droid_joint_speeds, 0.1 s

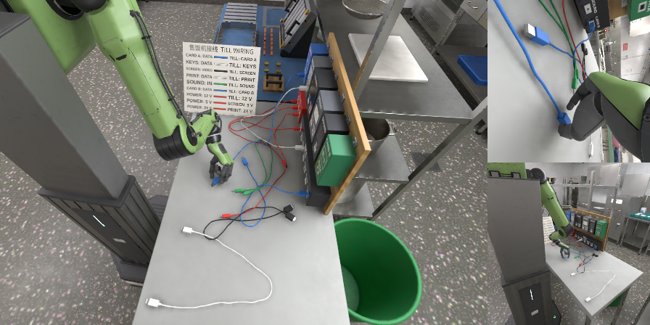R joints -28 23 92 -108 102, 56 -370 839, -55 22 -80, -37 -93 -1, 17, tips 15 24 124, 15 70 125, 6 43 74, -10 40 66. Torso joints 900. Base. Camera -451 -532 1628, 60 8 -79, 15 -99 2

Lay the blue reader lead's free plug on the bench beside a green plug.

[0.03, -0.02, -0.08, 0.07, -0.01, 0.88, 0.000, 0.000, 0.000, 0.000, 0.000, 0.000, 0.000, 0.000, 0.000, 0.000, 0.000, 0.000, 0.000, 0.000, 0.000, 0.00]
